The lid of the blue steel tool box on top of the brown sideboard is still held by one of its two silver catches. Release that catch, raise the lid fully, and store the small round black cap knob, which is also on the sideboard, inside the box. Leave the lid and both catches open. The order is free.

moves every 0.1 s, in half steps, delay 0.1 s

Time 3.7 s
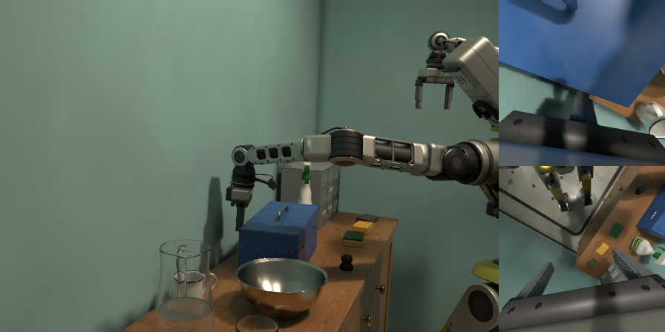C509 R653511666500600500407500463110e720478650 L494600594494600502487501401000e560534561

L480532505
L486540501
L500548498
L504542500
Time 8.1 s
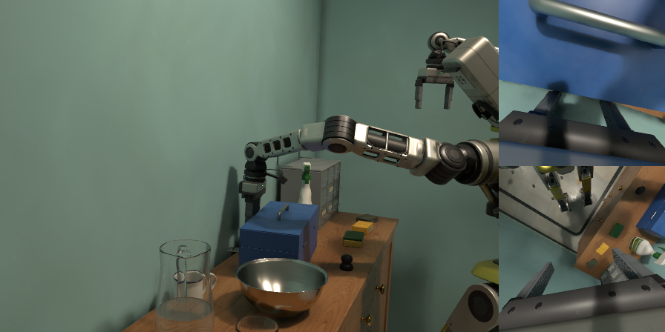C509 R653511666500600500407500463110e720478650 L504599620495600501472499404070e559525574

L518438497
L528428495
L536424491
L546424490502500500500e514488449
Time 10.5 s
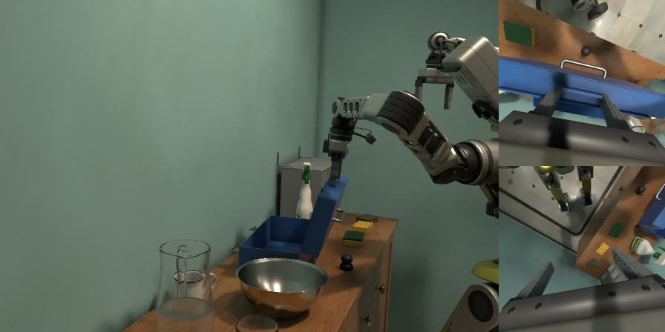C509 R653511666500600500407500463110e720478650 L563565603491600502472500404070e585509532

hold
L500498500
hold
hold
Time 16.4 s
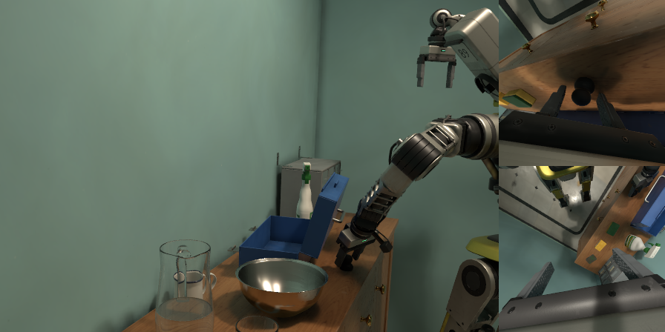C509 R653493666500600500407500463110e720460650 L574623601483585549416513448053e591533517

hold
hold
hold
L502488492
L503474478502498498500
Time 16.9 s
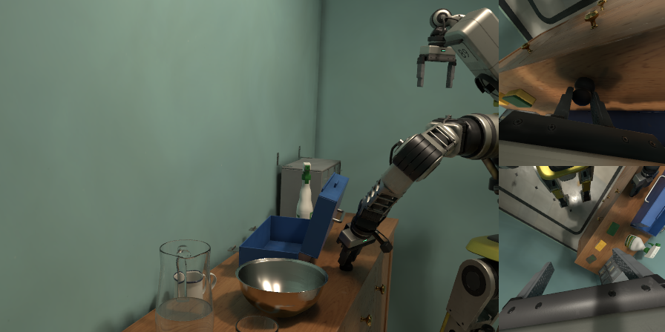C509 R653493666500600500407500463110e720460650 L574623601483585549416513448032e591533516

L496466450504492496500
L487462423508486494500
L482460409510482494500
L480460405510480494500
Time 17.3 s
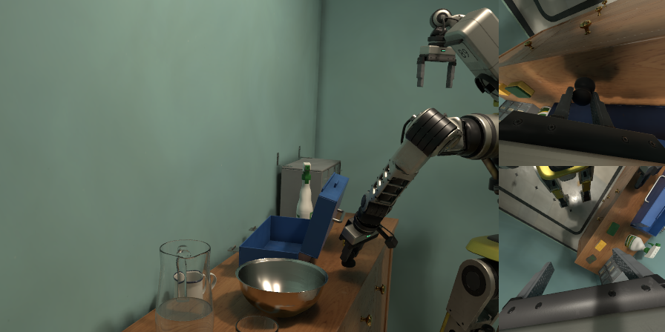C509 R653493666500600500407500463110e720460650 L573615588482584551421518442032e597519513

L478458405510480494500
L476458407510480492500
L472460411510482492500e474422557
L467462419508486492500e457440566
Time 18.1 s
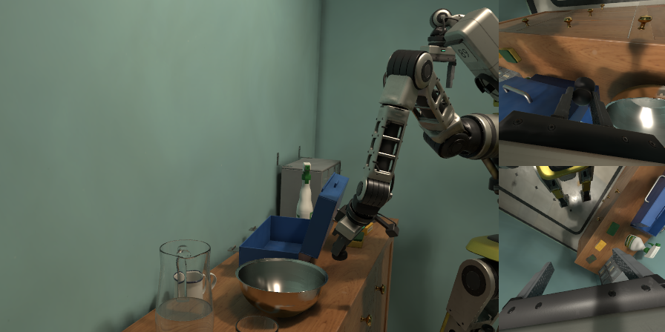C509 R653493666500600500407500463110e720460650 L557597553479580556438533429032e589485534

L419462483500504494500
L418466499498506496500
L423470519498508498500
L428474537496508500500
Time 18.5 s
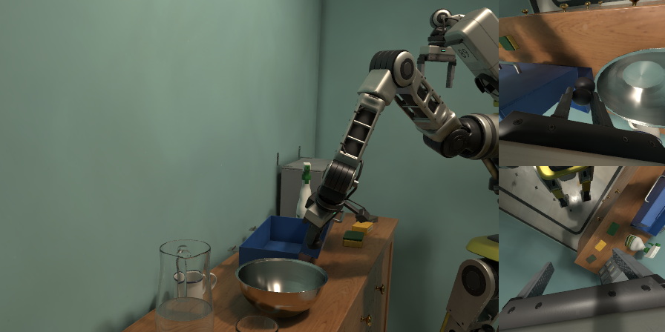C509 R653493666500600500407500463110e720460650 L540589550485581556437536431032e582485542

L434480555494510504500
L437484572494514508500
L445490580496516510500
L453496584496518510500
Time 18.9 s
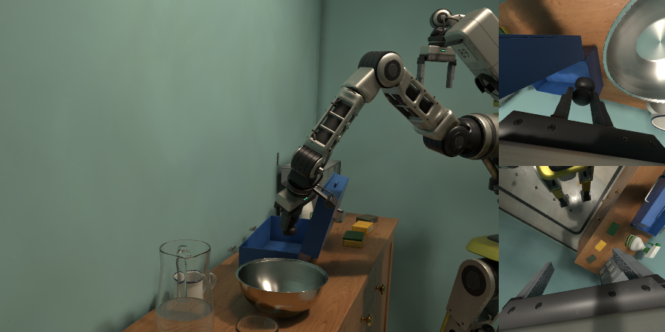C509 R653493666500600500407500463110e720460650 L524584566488583554428530437032e576485552

L462506589496522510500e474510543
L472514591494524510500e472512553
L484524593496528510500e474516549
L492532594496530512500e474520547
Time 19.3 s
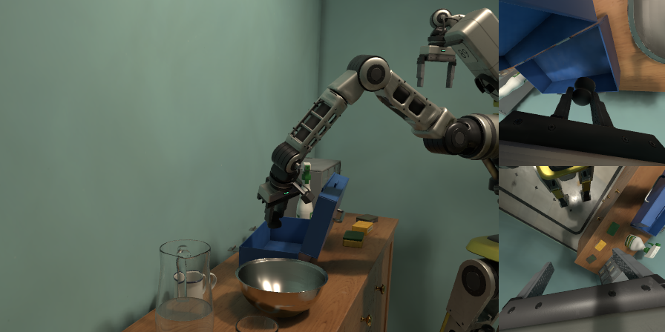C509 R653493666500600500407500463110e720460650 L518588586492585552416523451032e570487562

L496538592496530512500e474524545
L500536588496530510500e476526545
L501528568498524508500e482520539
L502518544500516506500e489514526
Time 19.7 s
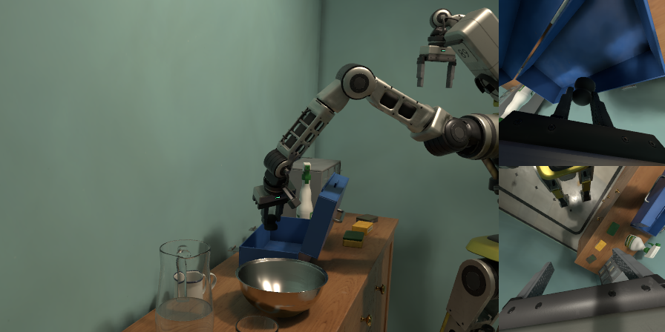C509 R653493666500600500407500463110e720460650 L518595603497586551407516468032e566492570

L501508520
hold
hold
L500512500
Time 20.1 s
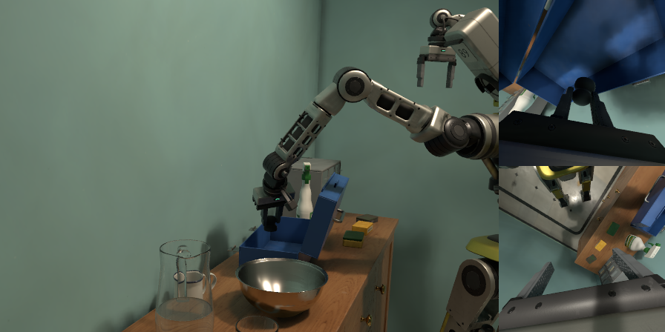C509 R653493666500600500407500463110e720460650 L518596607498586551405514472032e565494573

L502530502
L502554502
L502570504e480552503
L504576504
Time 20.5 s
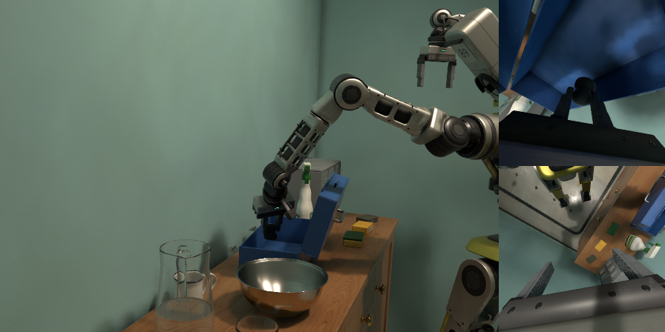C509 R653493666500600500407500464110e720460650 L518607607498586551405514473032e561502572

L502574504
L502556502
L502538498
L500522500
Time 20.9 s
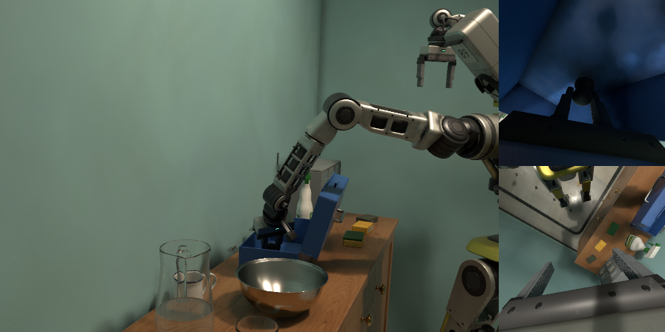C509 R653493666500600500407500463110e720460650 L519620608498586551405514472032e559512570

L500512500
hold
L500502500
hold
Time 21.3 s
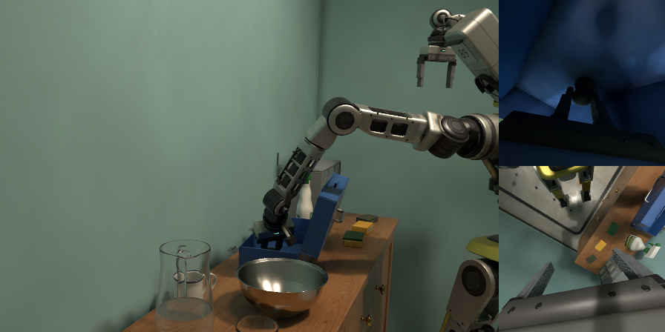C509 R653493666500600500407500463110e720460650 L519622608498586551405514472032e558514570

hold
L500498500500500500522
hold
hold
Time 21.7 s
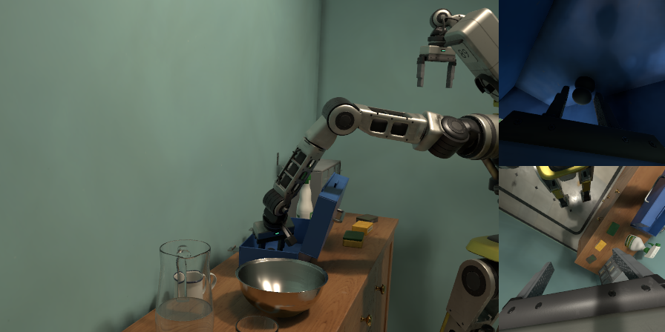C509 R653493666500600500407500463110e720460650 L519621608498586551405514472054e558514570

hold
L500498500
L500486494
L501470486
L501444480
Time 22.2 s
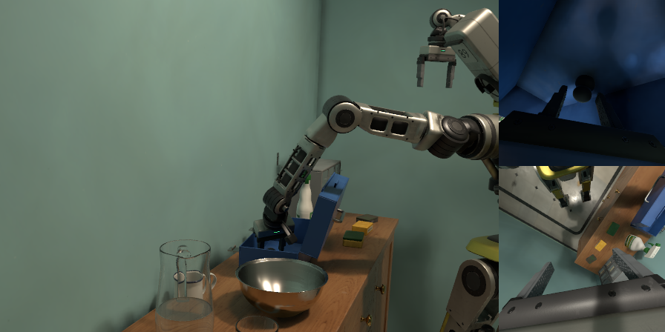C509 R653493666500600500407500463110e720460650 L519618606498586551405514472054e559511570

L499422480
L496408490
L494404498
L494402502
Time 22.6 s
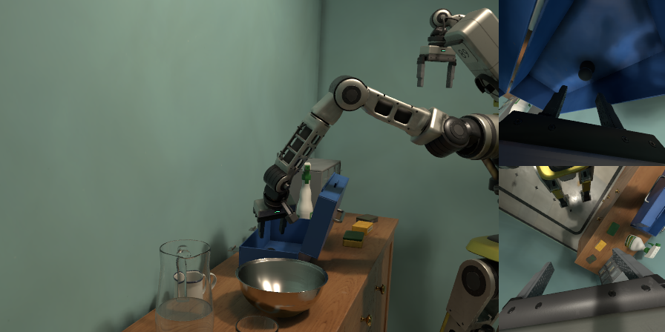C509 R653493666500600500407500463110e720460650 L518599604497586551405513472054e564495573

L494402502
L494404502
L494410504
L494432504
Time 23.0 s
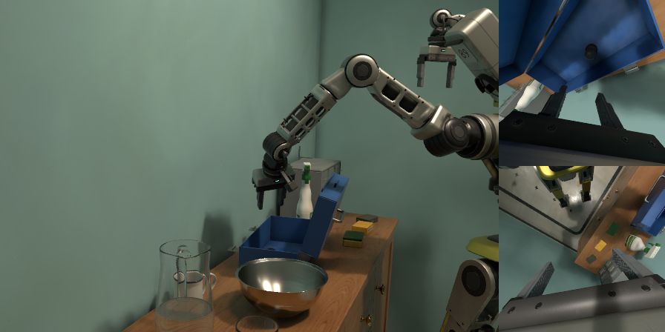C509 R653493666500600500407500463110e720460650 L517578604497586551405514472054e571482578

L496458502
L498482500
L500494500
hold
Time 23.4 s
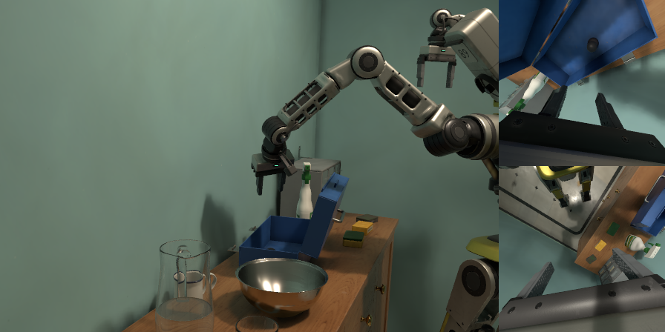C509 R653493666500600500407500463110e720460650 L516572604498586551405514472054e573480579

hold
hold
hold
hold
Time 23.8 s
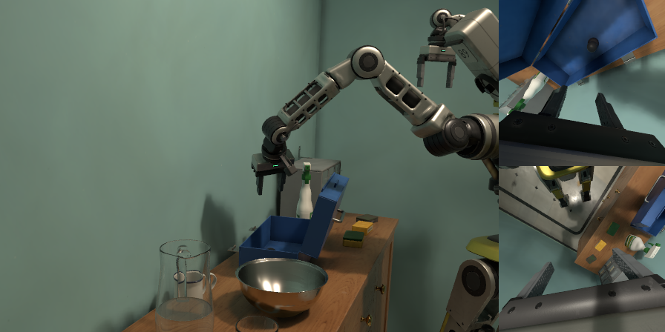C509 R653493666500600500407500463110e720460650 L516572604498586551405514472054e573480579

hold
hold
hold
hold
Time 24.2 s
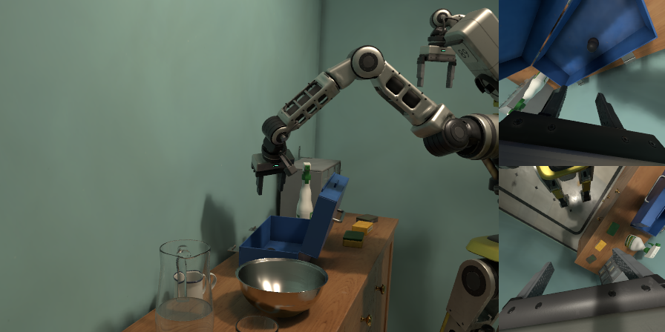C509 R653493666500600500407500463110e720460650 L516572604498586551405514472054e573480579

done
